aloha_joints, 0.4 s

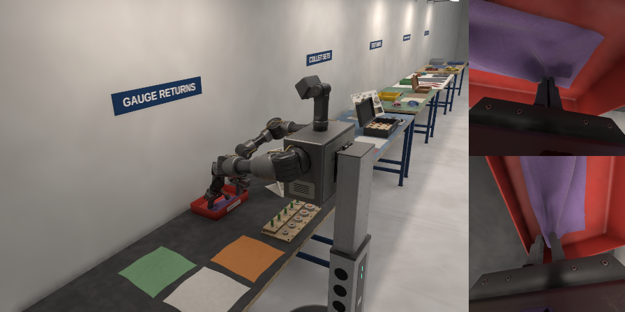R joints 87 9 -121 71 -54 -1 63, 621 -133 46, 17 1 -99, 98 3 17, 15. L joints 77 -7 -116 40 -49 -9 -40, 705 44 22, 41 -1 -91, 3 100 0, 2. Torso joints 841. Base. Camera -546 1344 985, 59 -73 -34, -79 -61 -5
[1.344, -0.116, -2.028, 0.694, -0.847, -0.156, -0.695, 0.02, 1.523, 0.165, -2.119, 1.239, -0.942, -0.023, 1.095, 0.14, 0.841, 0.000, 0.000, 0.000]

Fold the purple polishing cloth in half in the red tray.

[1.338, -0.123, -2.032, 0.673, -0.844, -0.144, -0.703, 0.03, 1.557, 0.160, -2.094, 1.218, -0.963, 0.002, 1.090, 0.08, 0.841, 0.000, 0.000, -0.001]
